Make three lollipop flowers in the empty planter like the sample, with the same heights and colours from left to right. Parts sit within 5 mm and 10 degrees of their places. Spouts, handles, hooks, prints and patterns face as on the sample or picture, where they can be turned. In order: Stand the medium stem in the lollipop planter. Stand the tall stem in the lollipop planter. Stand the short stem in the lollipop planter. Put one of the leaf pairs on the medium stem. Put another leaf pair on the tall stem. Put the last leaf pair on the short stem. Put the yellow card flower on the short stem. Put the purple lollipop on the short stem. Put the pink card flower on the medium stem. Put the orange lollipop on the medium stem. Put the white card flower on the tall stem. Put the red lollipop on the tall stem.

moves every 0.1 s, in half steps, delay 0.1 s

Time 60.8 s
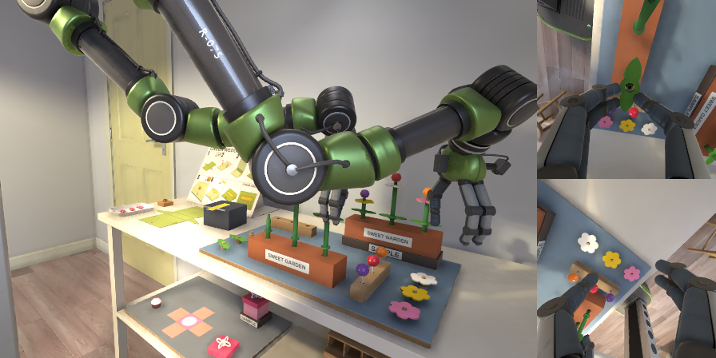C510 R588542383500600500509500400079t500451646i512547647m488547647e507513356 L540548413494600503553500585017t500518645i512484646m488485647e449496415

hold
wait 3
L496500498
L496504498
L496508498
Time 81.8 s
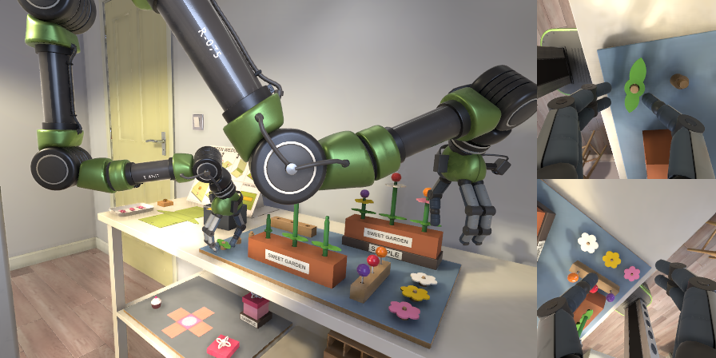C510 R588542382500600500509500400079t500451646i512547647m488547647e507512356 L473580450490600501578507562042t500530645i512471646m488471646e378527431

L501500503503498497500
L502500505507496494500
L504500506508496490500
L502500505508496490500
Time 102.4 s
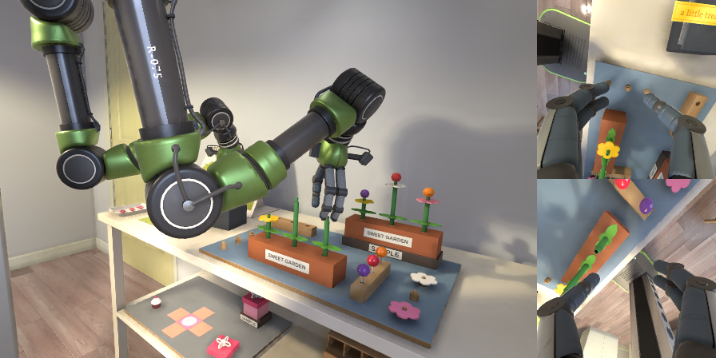C510 R537542401487599499512501401074t500454645i512545647m488545647e474525357 L473548469493600504551500586047t500533645i512469647m488468647e390526433

R608574469497512507500
R581578481498510506500
R549568490
R521548496500504500500
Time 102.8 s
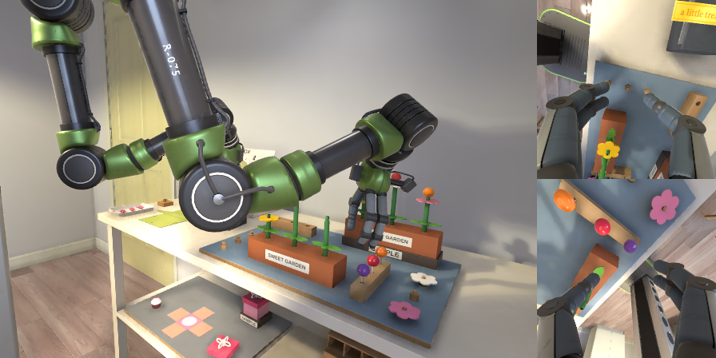C510 R552554397482598499506500400074t500454645i512545647m488545647e483523358 L473548469493600504551500586047t500533645i512469647m488468647e390526433

R506526500
hold
R497502501
hold
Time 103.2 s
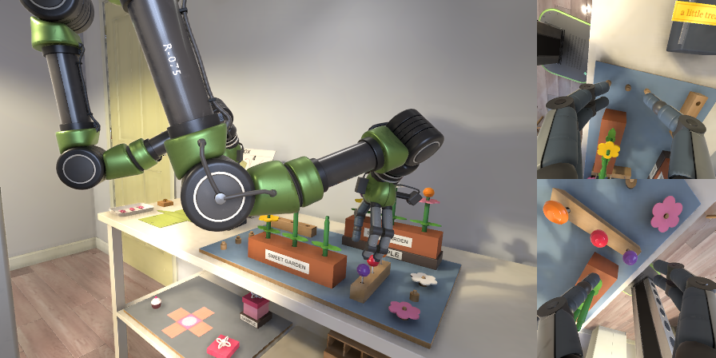C510 R553557397483598499505500400074t500454645i512545647m488545647e483523358 L473548469493600504551500586047t500533645i512469647m488468647e390526433

hold
R497498492t500505500i500496500m500496500
R496498488t500511500i500489500m500489500
R496498488t500504500i500498500m500497500
Rt500502500i500498500m500498500
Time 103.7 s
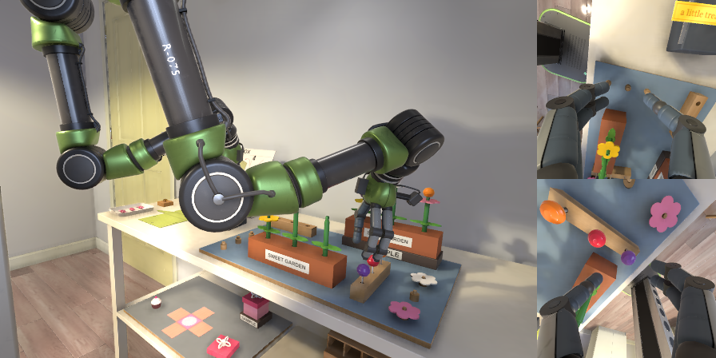C510 R553557396483598499505500400060t500461645i512538647m488539647e482523357 L473548469493600504551500586047t500533645i512469647m488468647e390526433

Rt500501500i500499500m500499500
Rt500505500i500495500m500496500
Rt500503500i500497499m500497500
Rt500502500
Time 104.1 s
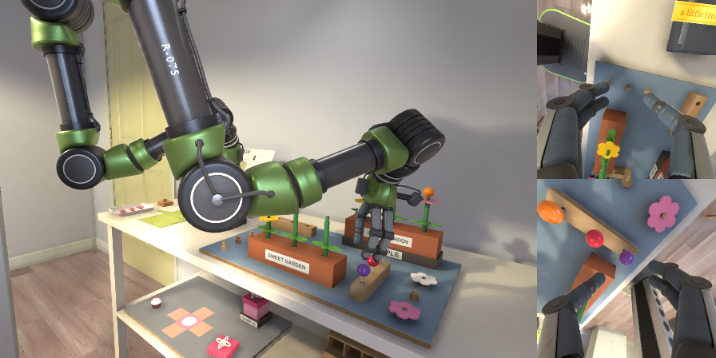C510 R553557395483598499505500400057t500463645i512537647m488537647e482523357 L473548469493600504551500586047t500533645i512469647m488468647e390526433

Rt500505499i500496499m500496499
Rt500502500i500499500m500499500
Rt500504500i500496500m500496500
Rt500499501i500500501m500499501
R498508499t500504500i500495500m500495500
R498526499t500505500m500495500
R496544500i500495500m500495500
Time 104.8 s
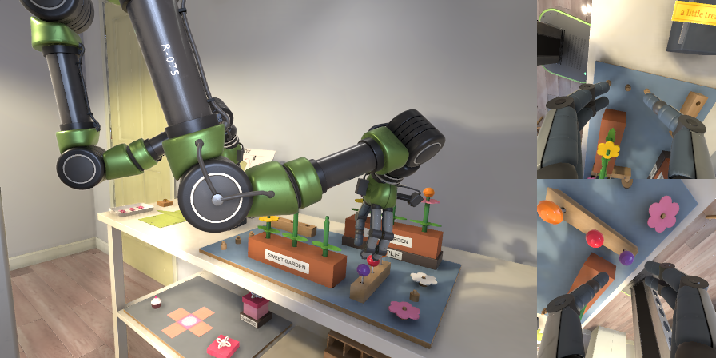C510 R553558395483598499505500400047t500468645i512532647m488532647e482523357 L473548469493600504551500586047t500533645i512469647m488468647e390526433

R496558500t500505500i500495500m500495500
R496556500t500505500i500495500m500495500
R496546498i500495500m500495500
R498528499t500504500i500495500m500495500
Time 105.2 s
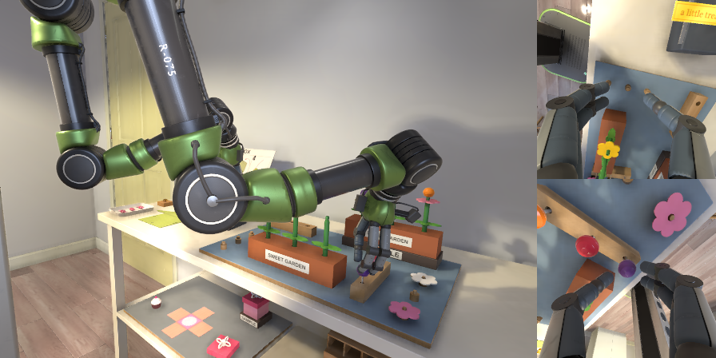C510 R553568395482598499505500400033t500475645i512525646m488525647e480524357 L473548469493600504551500586047t500533645i512469647m488468647e390526433

Rt500504500i500496500m500495500
Rt500504500i500495500m500495500
Rt500504500i500496500m500495500
Rt500504500i500496500m500495500
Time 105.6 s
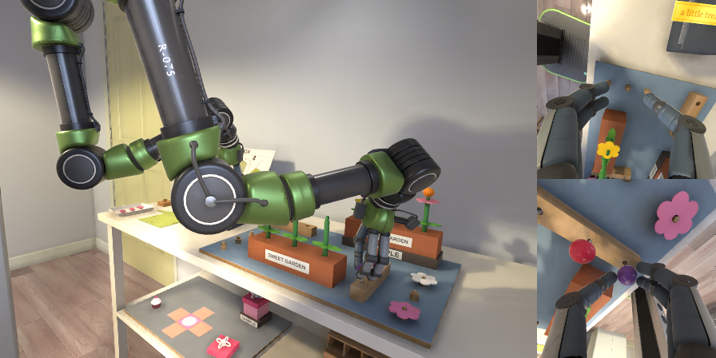C510 R553570395483598499505500400024t500479645i512520646m488520647e480524357 L473548469493600504551500586047t500533645i512469647m488468647e390526433

Rt500504500i500495500m500495500
Rt500499500i500501500m500495500
Rm500495500
Rm500494500
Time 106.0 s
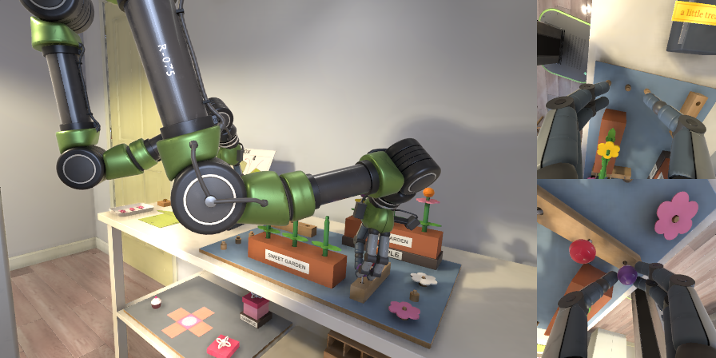C510 R553570395483598499505500400021t500480646i512520647m488515647e480524357 L473548469493600504551500586047t500533645i512469647m488468647e390526433

Rt500504499i500497499m500499499
R498496499t500506499i500496499
R498490499m500500499
R498478499t500504499m500498499
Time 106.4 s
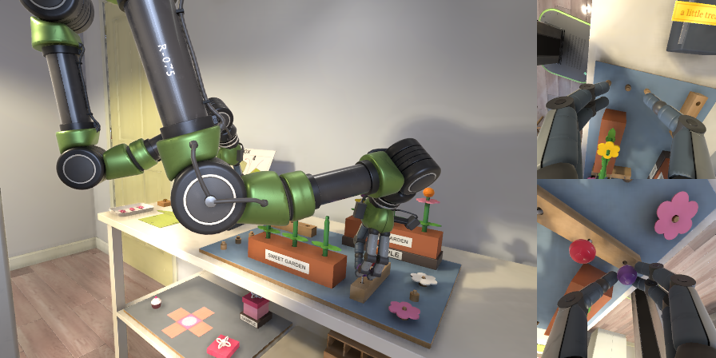C510 R553569395483598499505500400019t500481645i512520646m488515647e480524357 L473548469493600504551500586047t500533645i512469647m488468647e390526433

R497464501t500503499
R497452501i500496499m500497499
R497444501
R487442501
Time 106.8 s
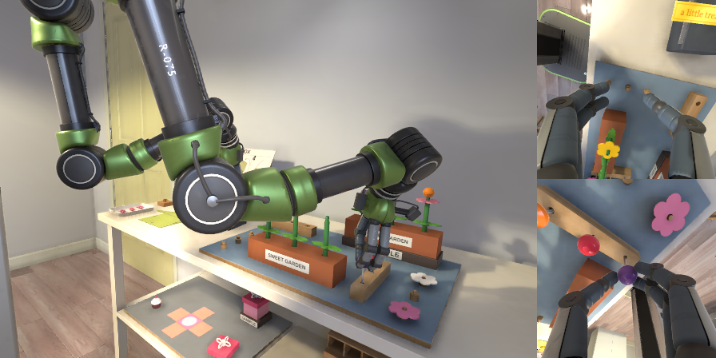C510 R553564395483599499505500400019t500481645i512520646m488515647e480524357 L473548469493600504551500586047t500533645i512469647m488468647e390526433

R469444502
R440446508
R411446517
R390448530
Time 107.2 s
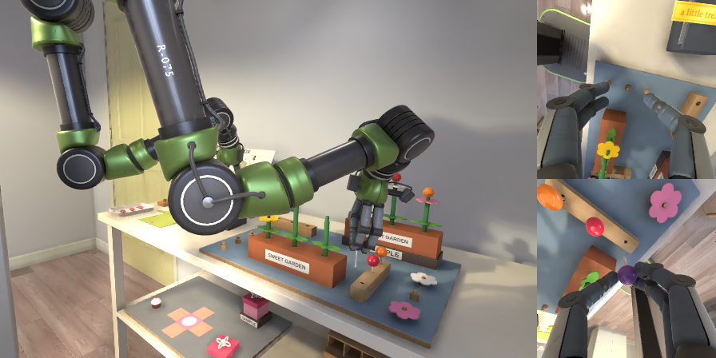C510 R547555396483599499505500400019t500481645i512519646m488514647e479524357 L473548469493600504551500586047t500533645i512469647m488468647e390526433

R380450544
R381454557t500504499i500496499m500497499
R385456569t500505499i500495499m500496499
R393458581
